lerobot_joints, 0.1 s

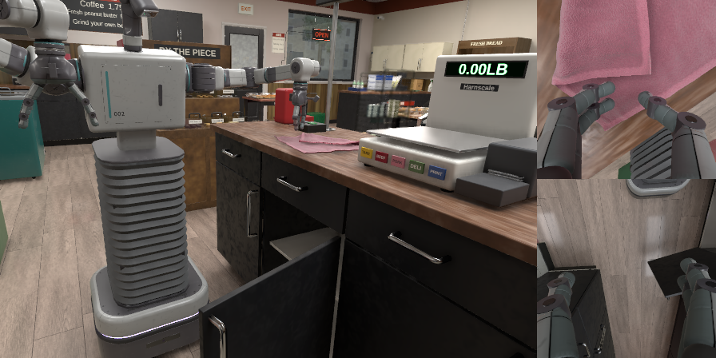R joints 144 57 -122 106 -68 90 132, 489 -251 1059, 0 0 -100, 0 100 0, 126, tips 0 -75 146, 12 74 147, -12 74 147. L joints 102 126 -83 112 -87 98 -64, 267 607 973, -1 0 -100, 64 -77 0, 28, tips 0 23 146, 12 -22 147, -12 -22 146. Torso joints 198. Camera 1464 -238 1185, -82 49 -30, 50 86 3
{"right_j1.pos": 143.6, "right_j2.pos": 57.0, "right_j3.pos": -122.0, "right_j4.pos": 105.7, "right_j5.pos": -67.6, "right_j6.pos": 89.6, "right_j7.pos": 132.2, "right_grip.pos": 100, "right_thumb_x.pos": 0.0, "right_thumb_y.pos": -74.9, "right_thumb_z.pos": 145.6, "right_index_x.pos": 11.5, "right_index_y.pos": 73.6, "right_index_z.pos": 146.7, "right_middle_x.pos": -11.5, "right_middle_y.pos": 73.6, "right_middle_z.pos": 146.7, "left_j1.pos": 101.6, "left_j2.pos": 125.6, "left_j3.pos": -82.6, "left_j4.pos": 111.9, "left_j5.pos": -87.4, "left_j6.pos": 98.0, "left_j7.pos": -63.8, "left_grip.pos": 22, "left_thumb_x.pos": 0.0, "left_thumb_y.pos": 23.3, "left_thumb_z.pos": 145.6, "left_index_x.pos": 11.5, "left_index_y.pos": -22.0, "left_index_z.pos": 146.5, "left_middle_x.pos": -11.5, "left_middle_y.pos": -22.3, "left_middle_z.pos": 146.3, "t1.pos": 197.9}

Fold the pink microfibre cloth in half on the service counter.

{"right_j1.pos": 143.5, "right_j2.pos": 57.0, "right_j3.pos": -122.0, "right_j4.pos": 105.7, "right_j5.pos": -67.6, "right_j6.pos": 89.6, "right_j7.pos": 132.2, "right_grip.pos": 100, "right_thumb_x.pos": 0.0, "right_thumb_y.pos": -74.9, "right_thumb_z.pos": 145.6, "right_index_x.pos": 11.5, "right_index_y.pos": 73.6, "right_index_z.pos": 146.8, "right_middle_x.pos": -11.5, "right_middle_y.pos": 73.6, "right_middle_z.pos": 146.8, "left_j1.pos": 101.0, "left_j2.pos": 122.0, "left_j3.pos": -82.2, "left_j4.pos": 109.5, "left_j5.pos": -87.6, "left_j6.pos": 97.6, "left_j7.pos": -54.6, "left_grip.pos": 23, "left_thumb_x.pos": 0.0, "left_thumb_y.pos": 23.4, "left_thumb_z.pos": 145.6, "left_index_x.pos": 11.5, "left_index_y.pos": -22.5, "left_index_z.pos": 146.2, "left_middle_x.pos": -11.5, "left_middle_y.pos": -22.8, "left_middle_z.pos": 146.2, "t1.pos": 198.6}
